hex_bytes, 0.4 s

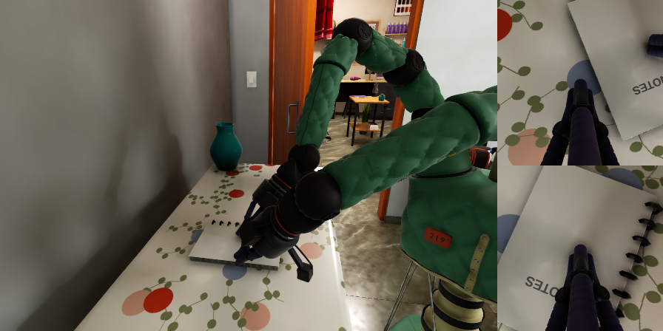R -23 420 620, -63 76 -16, -58 -32 75, 2. L -22 397 496, -54 77 35, 16 -32 93, 2. Camera 451, -1 36 93, 100 2 0

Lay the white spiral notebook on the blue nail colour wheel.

85684F723800800800FFF86882A8A2800800800FF1
